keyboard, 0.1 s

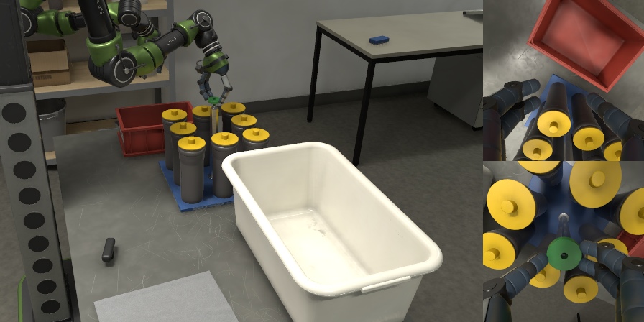R -59 718 1645, -1 100 -1, -82 0 57, 36, tips 0 -27 145, 12 27 147, -12 25 146. L -294 706 1818, 0 100 1, 71 0 70, 53, tips 0 36 145, 12 -35 146, -12 -34 146. Base. Camera 1038, 2 50 86, 100 -4 0

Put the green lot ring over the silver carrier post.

R> d1 f1 s1 x4
